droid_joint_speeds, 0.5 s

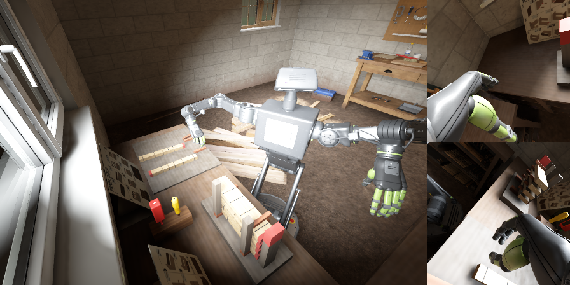R joints 103 122 -98 113 122 -85 -75, 207 -461 145, 0 2 -100, 41 91 2, 22, tips 15 28 124, 23 66 126, 6 65 126, -10 41 66, -21 39 60. L joints 7 110 23 117 95 -82 48, 384 382 362, 0 0 -100, -97 -26 0, 96, tips 15 12 123, 21 -106 124, 4 -106 125, -13 -107 122, -28 -104 102. Torso joints 411. Base. Camera 996 199 896, -66 -46 -59, -55 83 -3

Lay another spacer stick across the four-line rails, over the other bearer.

[-0.01, 0.15, -0.10, -0.79, -0.07, -0.39, -0.86, 0.77, 0.000, 0.000, 0.000, 0.000, 0.000, 0.000, 0.000, 0.000, 0.000, 0.000, 0.000, 0.000, 0.000, 0.000, 0.000, 0.00, -0.01, -0.01, 0.01, -0.01, 0.00, 0.01, 0.00, 0.000, 0.000, 0.000, 0.000, 0.000, 0.000, 0.000, 0.000, 0.000, 0.000, 0.000, 0.000, 0.000, 0.000, 0.000, 0.005, 0.000, 0.000, 0.000]
